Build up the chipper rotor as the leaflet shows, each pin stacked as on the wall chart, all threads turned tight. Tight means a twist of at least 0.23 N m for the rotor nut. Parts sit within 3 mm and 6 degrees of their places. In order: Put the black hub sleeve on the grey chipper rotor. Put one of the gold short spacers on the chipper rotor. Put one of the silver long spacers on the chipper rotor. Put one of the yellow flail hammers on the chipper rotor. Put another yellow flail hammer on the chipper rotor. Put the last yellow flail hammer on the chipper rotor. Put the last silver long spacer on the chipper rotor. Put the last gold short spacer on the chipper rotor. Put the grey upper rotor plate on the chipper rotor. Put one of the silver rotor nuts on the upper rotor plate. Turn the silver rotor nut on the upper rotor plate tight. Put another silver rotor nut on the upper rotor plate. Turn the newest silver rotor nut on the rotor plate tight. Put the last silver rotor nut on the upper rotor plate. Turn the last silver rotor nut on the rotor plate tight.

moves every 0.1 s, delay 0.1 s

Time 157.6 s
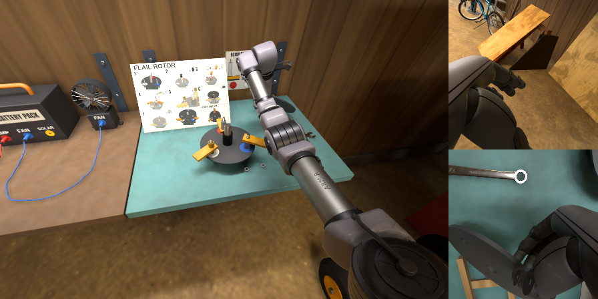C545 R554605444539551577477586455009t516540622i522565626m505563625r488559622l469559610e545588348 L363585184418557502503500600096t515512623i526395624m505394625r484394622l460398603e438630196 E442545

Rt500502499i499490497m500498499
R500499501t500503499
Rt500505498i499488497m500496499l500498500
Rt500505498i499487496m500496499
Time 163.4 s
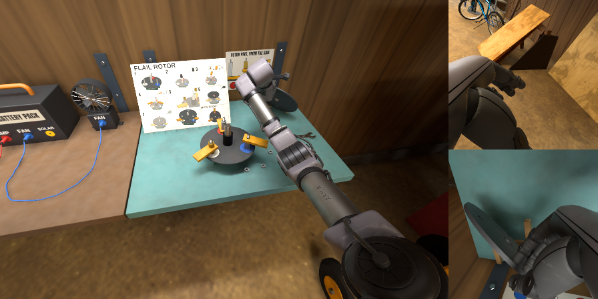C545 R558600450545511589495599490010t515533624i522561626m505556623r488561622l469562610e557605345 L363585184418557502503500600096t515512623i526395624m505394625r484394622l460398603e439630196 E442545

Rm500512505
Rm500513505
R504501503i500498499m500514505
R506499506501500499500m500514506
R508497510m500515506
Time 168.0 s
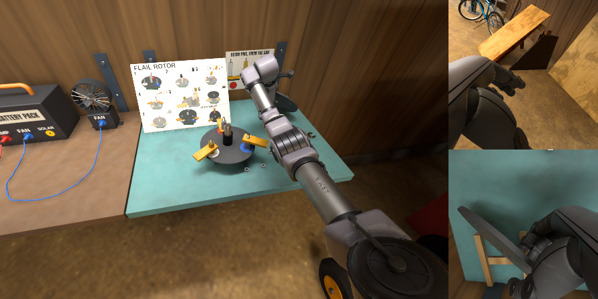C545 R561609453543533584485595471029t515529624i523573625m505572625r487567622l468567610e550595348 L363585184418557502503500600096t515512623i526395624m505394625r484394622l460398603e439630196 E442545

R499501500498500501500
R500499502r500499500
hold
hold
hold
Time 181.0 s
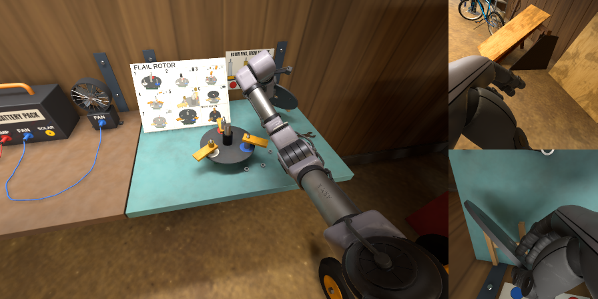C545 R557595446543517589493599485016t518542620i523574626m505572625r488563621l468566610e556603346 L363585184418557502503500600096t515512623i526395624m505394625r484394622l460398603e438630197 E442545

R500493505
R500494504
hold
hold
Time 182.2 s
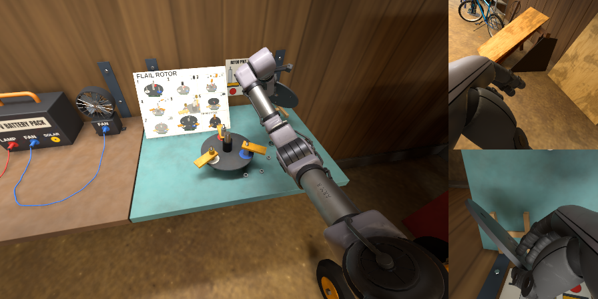C545 R557593447543515589494599486016t518542620i523574626m505572625r488562621l468566610e555602346 L363583184418557502503500600096t515512623i526395624m505394625r484394622l460398603e438628197 E442545

R501474501e501478500 L500478502e500477500
R500472502e501477500 L500477502e500477500
R500474503e502479500 L500480502e501479499
R500481502e504483499 L500486502e503484498
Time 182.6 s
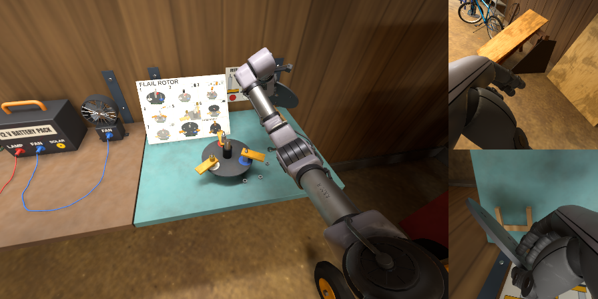C545 R557593447543515589494599486017t518542620i523575626m505572625r488562621l468566610e555603346 L363584184418557502503500600096t515512623i526395624m505394625r484394622l460398603e438629197 E442545

R501489501503500498500 L500493502
R501494501
hold
R500494502503500498500
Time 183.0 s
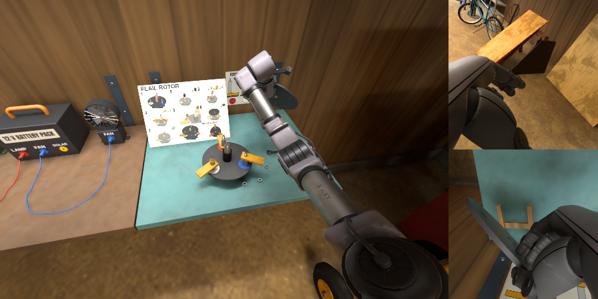C545 R557595447543514589494599487017t518541620i523575626m505572625r488562621l468566610e556603346 L363585184418557502503500600096t515512623i526395624m505394625r484394622l460398603e438629197 E442545

hold
hold
R497498495505498497500
R491501485508496496500
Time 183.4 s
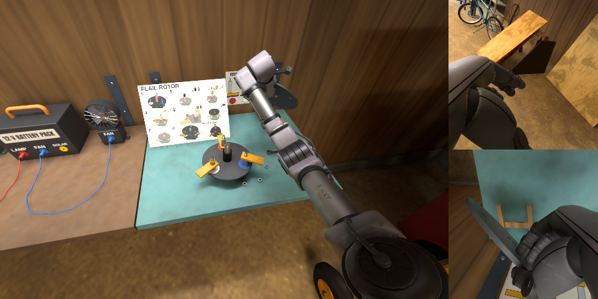C545 R556595446543513590495599488017t518542620i523575626m505572625r488562621l468566610e559605345 L363585184418557502503500600096t515512623i526395624m505394625r484394622l460398603e438629197 E442545

R486505475510494495500 L501500501
R482508470512493495500
R481509468513492495500
R481509469513491495500
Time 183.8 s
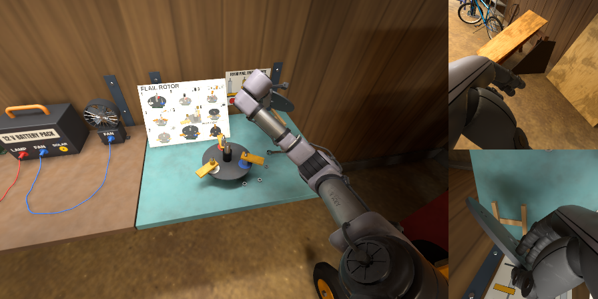C545 R548599433534499594500600501018t518541620i523575626m505572625r488562620l468566610e578611340 L363585184418557502503500600096t515512623i526395624m505394625r484394622l460398603e438629197 E442545

R481509468513491494500
R481509468513492494500
R481508468513492495500
R482508469513492495500
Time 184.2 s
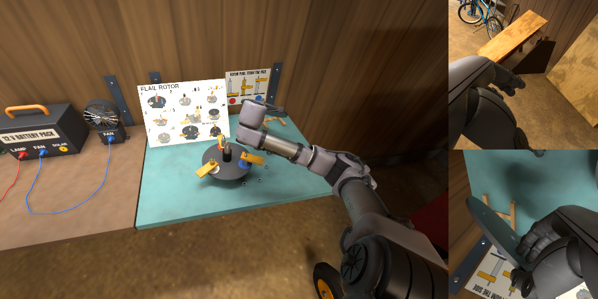C545 R539605418521484596504599516021t517539621i523576626m505573625r488562620l468566610e592609336 L363585184418557502503500600096t515512623i526395624m505394625r484394622l460398603e438629197 E442545

R483507471513492495500
R483508471514492495500
R482507471514492495500
R482506470514493495500t501521490m500487497r500500501
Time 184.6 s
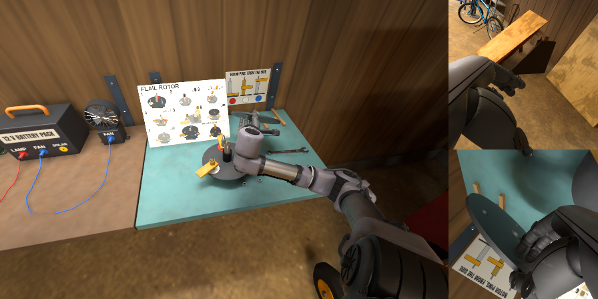C545 R530610404508470595506595529025t517536622i523577626m505574625r488561620l468566610e591625327 L363585184418557502503500600096t515512623i526395624m505394625r484394622l460398603e438629197 E442545

R482505470515493495500
R483516470510493497500t501511496i499488497m500492499r500498500l501497500
R483520468509492497500i499491498m500495500r500497499l501496500
R485516472508493497500t498481509i501507503m500504503r500499501
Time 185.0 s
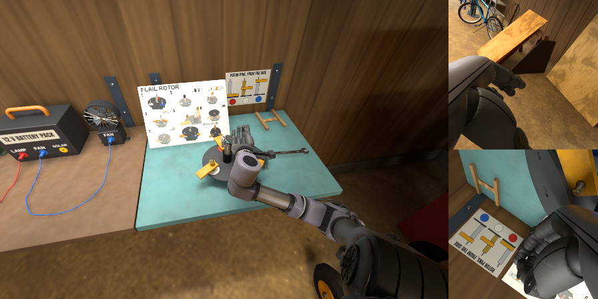C545 R522613390496455589506589545000t517552616i521558623m505559622r488559621l469563610e586643310 L363585184418557502503500600096t515512623i526395624m505394625r484394622l460398603e438630196 E442545

R491509484505496498500t498484508i500503502m500503503r500497501l501496500
R498503496502499499500t499490506i500500501m500499502r500497501l501494500
Rt500501502r500495500l501494500
Ri500496500m500495500r500495500l501494500
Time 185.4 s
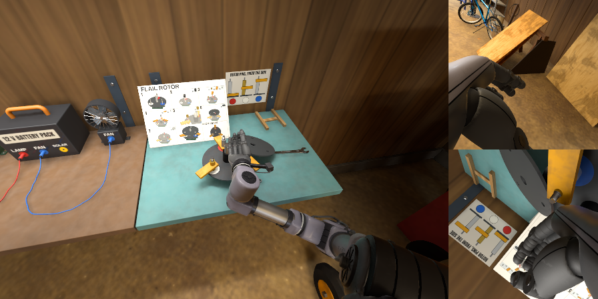C545 R520615386492451587506587549006t515538624i522560625m505559625r488556622l470557610e585647304 L363585184418557503503500600096t515512623i526395624m505394625r484394622l460398603e438630196 E442545

Rt500505500i500497500m500495500r500495500l501495500
Ri500496500m500495500
Ri500496500m500495500 L500500500
Ri500496500m500496500
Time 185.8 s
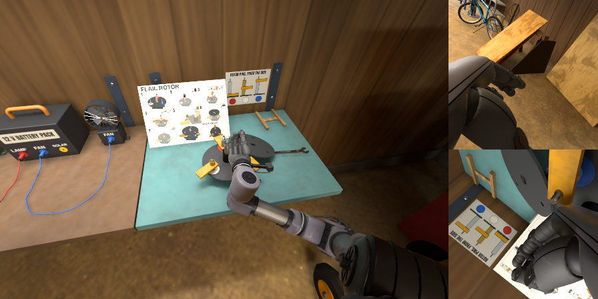C545 R520615386492451587506587549000t515543624i521556625m505553625r489551622l471552610e585647304 L363585184418557503503500600096t515512623i526395624m505394625r484394622l460398603e438630196 E442545

Ri500496500m500497500
Rt501505498i500498499m500498499
Rt502519492i499492496m500495497
Rt501510497i500496499m500498499 B497503495
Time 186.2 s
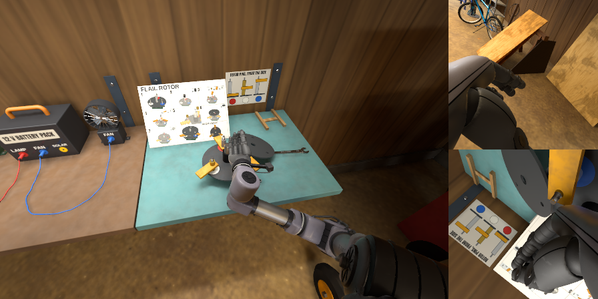C545 R520615386492451587506587549000t515544624i521554625m505551625r489551622l471552610e585647304 L363585184418557503503500600096t515512623i526395624m505394625r484394622l460398603e438630196 E442545

Rt501503499i500499500m500499500 B489511481
B480521465
Ri500498499 B475526458
R501501497 B478523463
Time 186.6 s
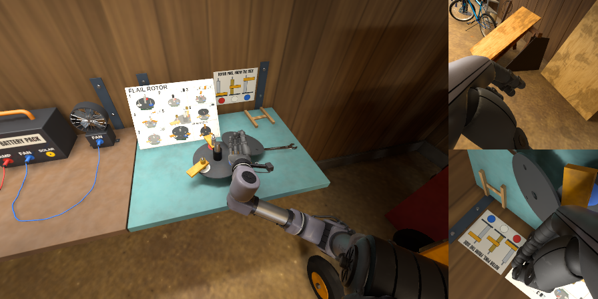C545 R520615386492451587506587549000t515544624i521554625m505551626r489551622l471552610e585646304 L363585184418557502503500600096t515512623i526395624m505394625r484394622l460398603e438629196 E442545

Rt500504499 B488513479
B492507486
B485511477
B476518463
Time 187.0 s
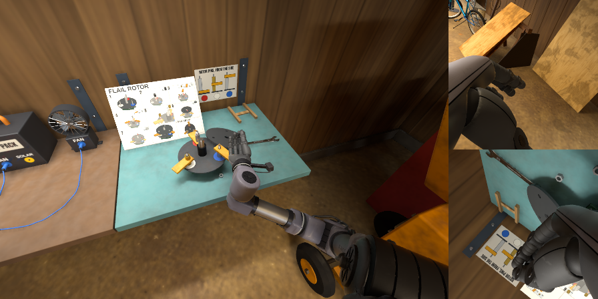C544 R519614387492451587506587550000t515544624i521554625m505551626r489551622l471552610e586647304 L362585185418557503503500600096t515512623i526395624m505394625r484394622l460398603e439630195 E442545

B473521459
B479516469
hold
hold
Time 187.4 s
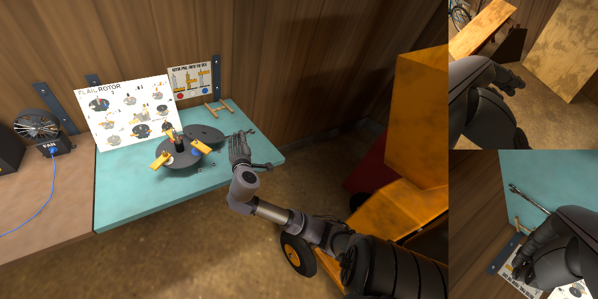C545 R520615386492452587506587549000t515544624i521554625m505551626r489551622l471552610e585646305 L363585184418557502503500600096t515512623i526395624m505394625r484394622l460398603e438629197 E442545

hold
hold
hold
hold
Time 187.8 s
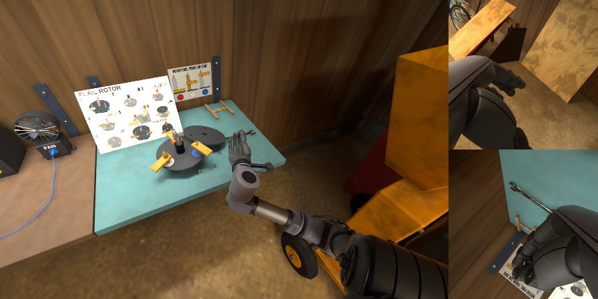C545 R520615386492451587506587549000t515544624i521554625m505551626r489551622l471552610e585647305 L363585184418557502503500600096t515512623i526395624m505394625r484394622l460398603e438629196 E442545

hold
R500501500 L500501500
R500507500e500507500 L500507500e500507500
R500515500e500515500 L500515500e500515500
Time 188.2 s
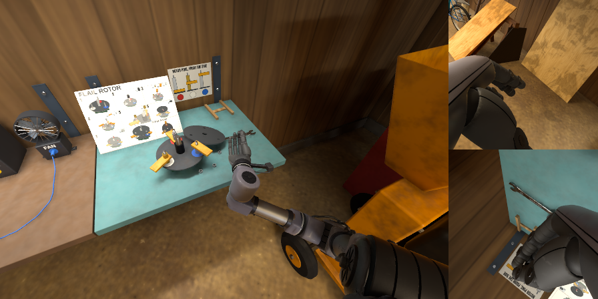C545 R520615386492451587506587549000t515544624i521554625m505551626r489551622l471552610e585647304 L363585184418557503503500600096t515512623i526395624m505394625r484394622l460398603e439630196 E442545

R500522500e500521499 L500522500e501522500
R500525500e501522498 L500524500e502524499
R500525500e501522498 L500525500e502524499
R500520500e500520500 L500521500e500521500
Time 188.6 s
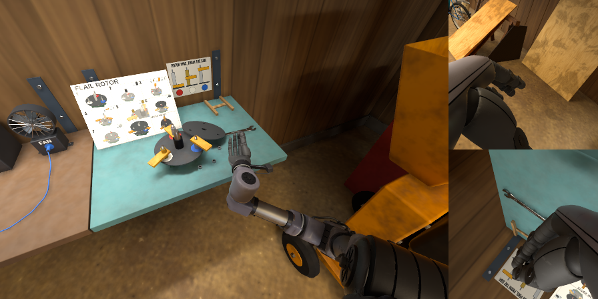C545 R520617386492451587506587549000t515544624i521554625m505551626r489551622l471552610e585647304 L363586184418557502503500600096t515512623i526395624m505394625r484394622l460398603e439631196 E442545

R500514500e499519504 L500514500e497516502
hold
hold
hold
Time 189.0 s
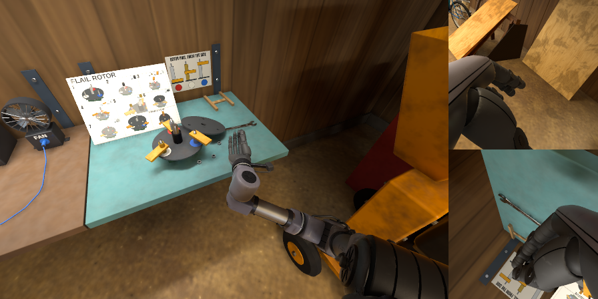C545 R520614386492451587506587549000t515544624i521554625m505551626r489551622l471552610e585647305 L363584184418557502503500600096t515512623i526395624m505394625r484394622l460398603e438629196 E442545

hold
hold
R500499500 L500499500
R500494500e500494500 L500495500e500495500
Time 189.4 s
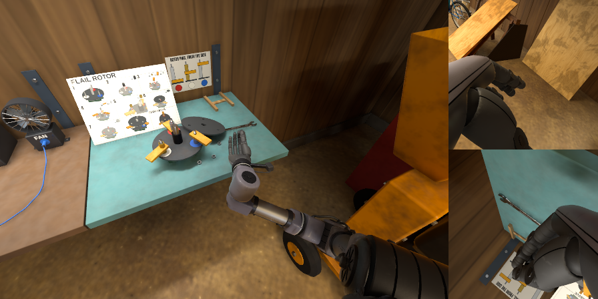C545 R520615386492451587506587549000t515544624i521554625m505551626r489551622l471552610e585647305 L363585184418557503503500600096t515512623i526395624m505394625r484394622l460398603e438629196 E442545

R500488500e500487500 L500488500e501488500
R500481500e500481500 L500481500e500481500
R500476500e500478502 L500476500e499477501
R500473500e499477503 L500474500e498475502
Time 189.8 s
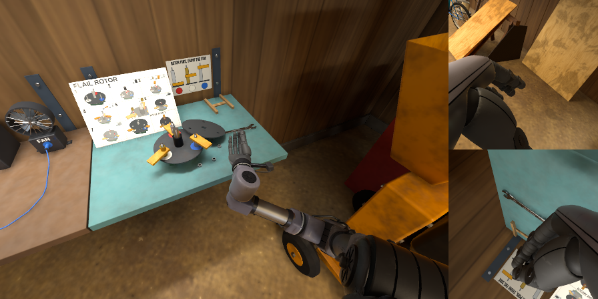C545 R520614386492451587506587549000t515544624i521554625m505551626r489551622l471552610e585646305 L363584184418557502503500600096t515512623i526395624m505394625r484394622l460398603e438629196 E442545

R500477500e499479501 L500477500e499478501
R500480500e500480500 L500479500e500479500
R500480500e500480499 L500480500e500480500
R500480500e500480500 L500481500e501480500
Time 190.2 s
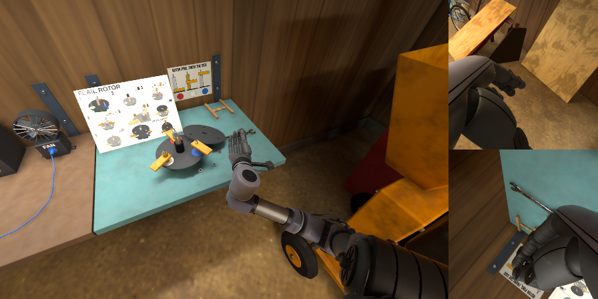C545 R520613386492451587506587549000t515544624i521554625m505551626r489551622l471552610e585646305 L363583184418557502503500600096t515512623i526395624m505394625r484394622l460398603e437628197 E442545

R500478500e500479500 L500479500e500479500
R500479500e500479500 L500479500e500479500
R500480500e500479500 L500479500e500479500
R500480500e500479500 L500480500e500479500
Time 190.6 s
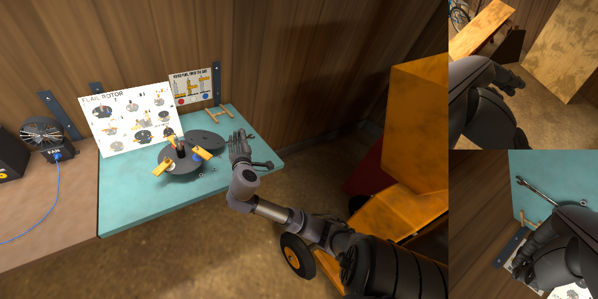C545 R520613386492451587506587549000t515544624i521554625m505551626r489551622l471552610e585646305 L363583184418557502503500600096t515512623i526395624m505394625r484394622l460398603e437628197 E442545

R500482500e500480499 L500482500e501481500
R500485500e500481497 L500485500e503484498
R500492500e500488496 L500492500e503490498
hold
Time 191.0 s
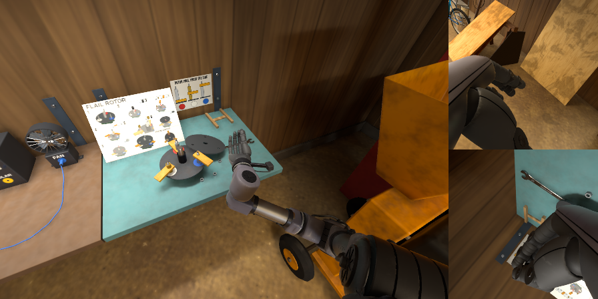C545 R520615386492451587506587549000t515544624i521554625m505551626r489551622l471552610e585647304 L363585184418557503503500600096t515512623i526395624m505394625r484394622l460398603e438630196 E442545

hold
hold
hold
hold
B504497501
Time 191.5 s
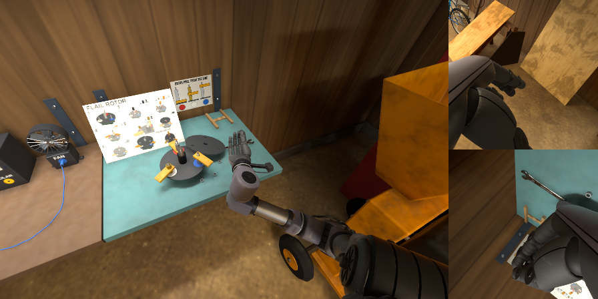C545 R520615386492451587506587549000t515544624i521554625m505551626r489551622l471552610e585647304 L363585184418557503503500600096t515512623i526395624m505394625r484394622l460398603e438630196 E442545

B511493501
B515491501
B511493501
B508495501
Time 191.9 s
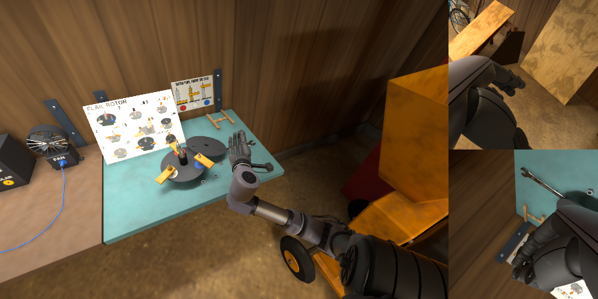C545 R520615386492451587506587549000t515544624i521554625m505551626r489551622l471552610e585647305 L363585184418557503503500600096t515512623i526395624m505394625r484394622l460398603e438630196 E442545

B510493501
B514491502
B511493501
B508495501
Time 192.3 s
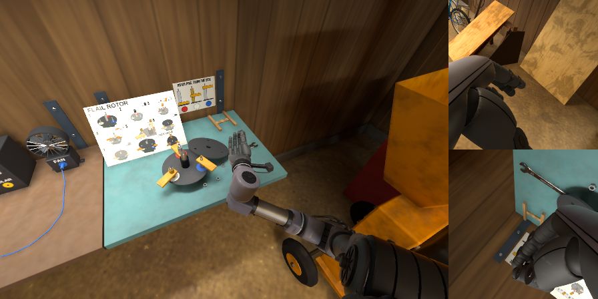C545 R520615386492451587506587549000t515544624i521554625m505551626r489551622l471552610e585647305 L363585184418557503503500600096t515512623i526395624m505394625r484394622l460398603e438630196 E442545

B510493501
B514491502
B511493501
B508495501
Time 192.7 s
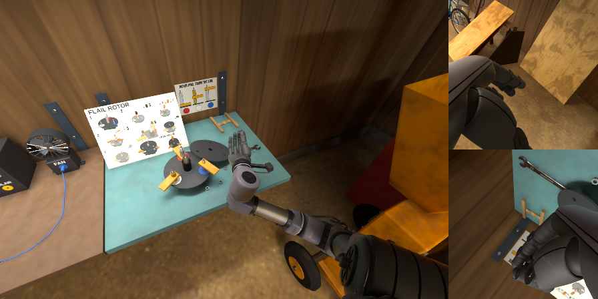C545 R520615386492451587506587549000t515544624i521554625m505551626r489551622l471552610e585647305 L363585184418557503503500600096t515512623i526395624m505394625r484394622l460398603e438630196 E442545

B510493501
B514491502
B511492501
B508494501
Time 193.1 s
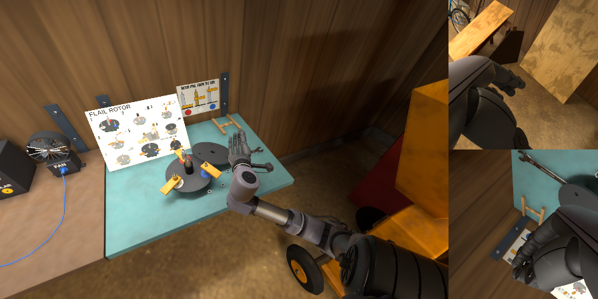C545 R520615386492451587506587549000t515544624i521554625m505551626r489551622l471552610e585647305 L363585184418557503503500600096t515512623i526395624m505394625r484394622l460398603e438630196 E442545

B511493501
B515491502
B511493501
hold
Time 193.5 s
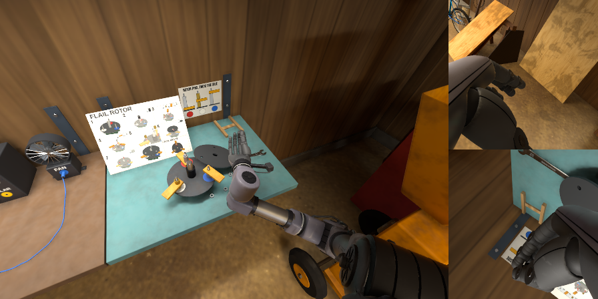C545 R520615386492451587506587549000t515544624i521554625m505551626r489551622l471552610e585647305 L363585184418557503503500600096t515512623i526395624m505394625r484394622l460398603e438630196 E442545

hold
hold
hold
hold
